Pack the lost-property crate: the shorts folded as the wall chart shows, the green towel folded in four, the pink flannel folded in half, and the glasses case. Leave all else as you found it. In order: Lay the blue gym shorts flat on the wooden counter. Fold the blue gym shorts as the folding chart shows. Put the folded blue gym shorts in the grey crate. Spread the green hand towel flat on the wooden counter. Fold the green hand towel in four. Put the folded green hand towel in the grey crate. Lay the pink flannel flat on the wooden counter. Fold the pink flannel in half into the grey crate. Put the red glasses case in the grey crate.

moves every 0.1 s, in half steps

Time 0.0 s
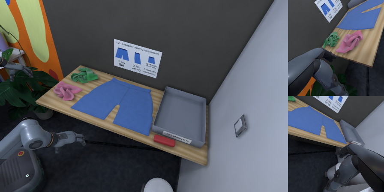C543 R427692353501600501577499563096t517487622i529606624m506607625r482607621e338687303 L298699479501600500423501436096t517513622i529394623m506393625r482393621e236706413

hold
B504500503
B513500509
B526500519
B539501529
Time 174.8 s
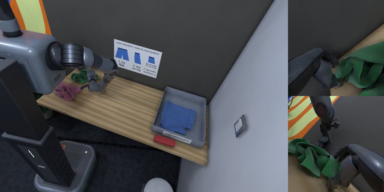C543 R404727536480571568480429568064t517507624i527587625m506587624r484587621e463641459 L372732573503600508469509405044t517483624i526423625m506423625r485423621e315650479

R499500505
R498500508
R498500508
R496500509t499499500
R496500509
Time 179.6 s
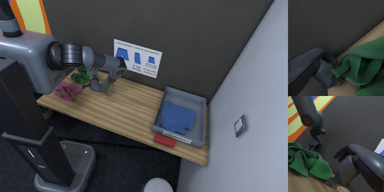C543 R413717528483571569483429569064t517506624i527587625m506587624r484587621e475633454 L372735572503600508469509405036t517480624i526427625m506427625r485426621e318651479

Lt500495500i500505500m500505500r500504500
Lt500495500i500505500m500505500r500504500
L500502500i500505500m500505500r500504500
Lt500495500i500505500m500505500r500504500
L500504500t500495500i500505500m500505500r500504500
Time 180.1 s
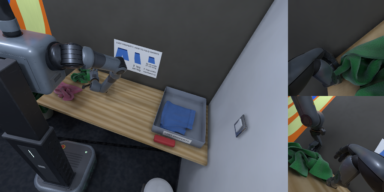C543 R413717528483571569483429569064t517506624i527587625m506587624r484587621e475633454 L372735572503600508469509405025t517475624i525433625m506434625r486432621e318651479

Lt500495500i500505500m500505500r500504500
Lt500494500i500505500m500505500r500504500
Lt500494500i500505500m500505500r500504500
Lt500493500i499505500m500505500r500504500
Lt501493500i499506500m500505500r500504500
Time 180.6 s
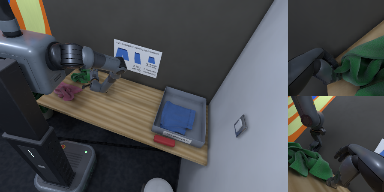C543 R413717528483571569483429569064t517506624i527587625m506587624r484587621e475633454 L372735572503600508469508405009t516468624i525441625m506442625r486439621e318651479

Lt501493499i499506500m500505500r500504500
Lt500492499i499506500m500506500r500504500
Lt500492499i499507499m500506499r500504500
L500504500i499508498m500506499r500504500
Lt501488496i499508497m500504498r501507500
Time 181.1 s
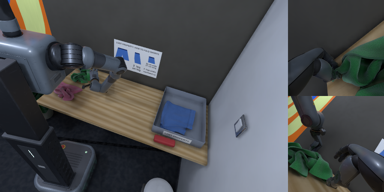C543 R413717528483571569483429569064t517506624i527587625m506587624r484587621e475633454 L372735572503600508469509405002t516465625i524446626m506447626r487445621e318651479

L498506501t503473489i499517493m500509495r501508500
Lt506460480i498525489m500513493
L500504500t507457477i498527487m500514493
hold
hold
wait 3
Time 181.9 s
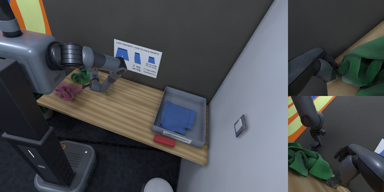C543 R413717528483571569483429569064t517506624i527587625m506587624r484587621e475633454 L372735573503600508469509405000t516463624i524448625m506448625r487452621e319651479

R503500498 L499496498
R507498491 L499486498
R510496485500498500500 L499474498
R514496480 L500462496
R516494476500498500500 L503452494
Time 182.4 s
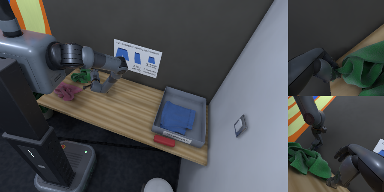C543 R415716525482571568482429568064t517506624i527587625m506587624r484587621e477631453 L372730572503600508469509405000t516463624i524448625m506448625r487452621e313650479

R517496474500496500500 L503446494
R518496475 L502444492
R517494478500496500500 L504446491
R516494484500496500500 L504446491e471486506
R513494487500496500500 L506446490499498498500e474486506
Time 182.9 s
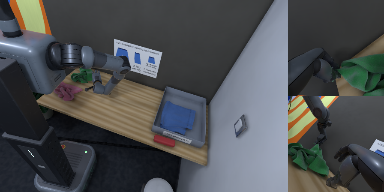C543 R419715519480571568480429568064t517506624i527587625m506587624r484587621e482628450 L373716570503600508469509405000t516463624i524448625m506448625r487452621e304648479

R512494488500496500500 L506448490e476488503
R510494489500496500500 L506450487502500499500e479492501
R509494492500496500500 L510450485e479492501
R508494493500496500500 L512450481504500500500e481494500
R508494493500496500500 L512450481
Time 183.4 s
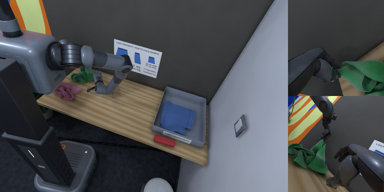C543 R422713517477571567478429567064t517506624i527587625m506587624r484587621e484625449 L375702566503599510470511405000t516463624i524448625m506448625r487452621e299646479

R509494495500494500500 L513452478502500499500
R508494493 L515450477502500499500
R508494493500496500500 L515452477502500499500
R506494494500496500500 L517452478503500498500
R507494496500496500500 L517452478
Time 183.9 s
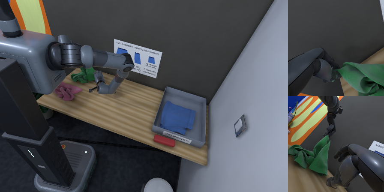C543 R424712515475571566475429566064t517506624i527587625m506587624r484587621e486622448 L379688561505599513470514406000t516463624i524448625m506448625r487452621e296645479

R507494496500494500500 L515450477502500499500
R507492496 L515450477503500501500
R508492498500496500500e502488503 L516450479503500501500
R510492497500496500500e501486506 L514450480503500498500
R510492497500494500500 L513450483503500498500e496488509
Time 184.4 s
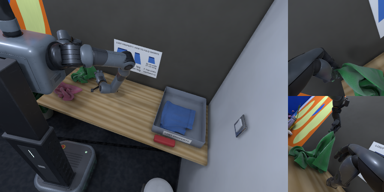C543 R426710514472571565472429565064t517506624i527587625m506587624r484587621e487619449 L383675555505599516470517406000t516463624i524448625m506448625r487452621e295643480

R508492498500494500500 L511450484503500498500e499486510
R508492498500494500500 L511448484503500498500e502488511
R510492497500494500500 L511448484504500500500t507458477
R510492497500494500500 L511448484504500500500
R510490497 L511448484503500498500
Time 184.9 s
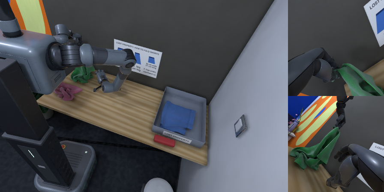C543 R428708513468571563468429563064t517506624i527587625m506587624r484587621e488615449 L386661551507598520470521407000t516463624i524448625m506448625r487452621e296640483

R512490497502496499500 L510448485503500498500
R512490497502494499500 L510446485504500500500
L509452488504500500500
R502496499 L508462490
R500498500 L504476495
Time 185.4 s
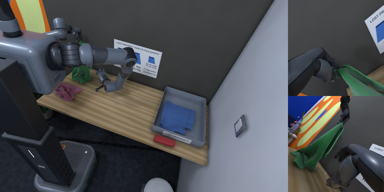C543 R431706513467570563466429562064t517506624i527587625m506587624r484587621e489613448 L388649548507597523471524408000t516463624i524448625m506448625r487452621e298638485

hold
hold
hold
hold
hold
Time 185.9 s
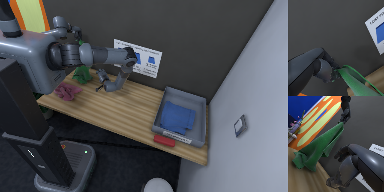C543 R431706513467570563466429562064t517506624i527587625m506587624r484587621e489613448 L389647548507597523471524408000t516463624i524448625m506448625r487452621e298638486

hold
hold
hold
L499500498502500499500
hold
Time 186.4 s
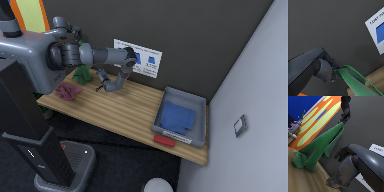C543 R431706513467570563466429562064t517506624i527587625m506587624r484587621e489613448 L389647548508597524471525408000t516463624i524448625m506448625r487452621e298638486

hold
L500498500
hold
hold
hold
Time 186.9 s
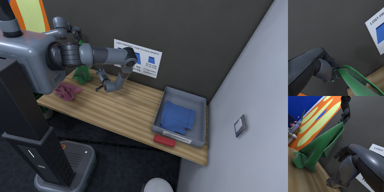C543 R431706513467570563466429562064t517506624i527587625m506587624r484587621e489613448 L389647548508597524471525408000t516463624i524448625m506448625r487452621e298638485

hold
hold
hold
hold
hold
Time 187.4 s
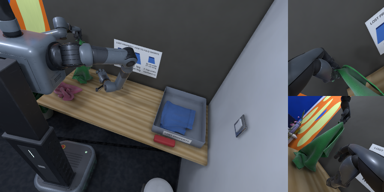C543 R431706513467570563466429562064t517506624i527587625m506587624r484587621e489613448 L389647548508597524471525408000t516463624i524448625m506448625r487452621e298638486

hold
hold
hold
hold
hold
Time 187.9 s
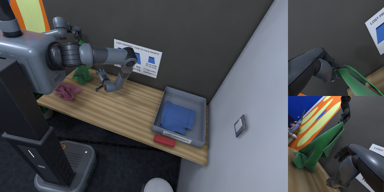C543 R431706513467570563466429562064t517506624i527587625m506587624r484587621e489613448 L389647548508597524471525408000t516463624i524448625m506448625r487452621e298638486

hold
hold
hold
hold
hold
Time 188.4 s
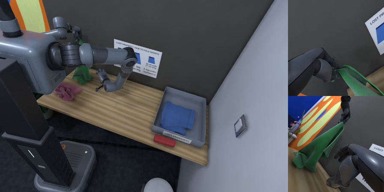C543 R431706513467570563466429562064t517506624i527587625m506587624r484587621e489613448 L389647548508597524471525408000t516463624i524448625m506448625r487452621e298638486

hold
hold
hold
hold
hold
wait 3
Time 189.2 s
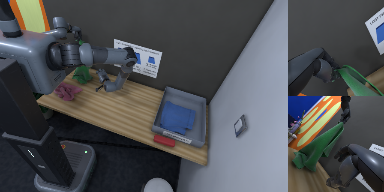C543 R431706513467570563466429562064t517506624i527587625m506587624r484587621e489613448 L389647548508597524471525408000t516463624i524448625m506448625r487452621e298638486

R498498497499504503500t500503500i500498500m500498500r500498500
R497494495500508507500t500508500i499492500m500492500r501492500
R495490491500512512500m500492500
R491490489499516517500t500510500m500497500
R490488487499518522500t499500500m500499500
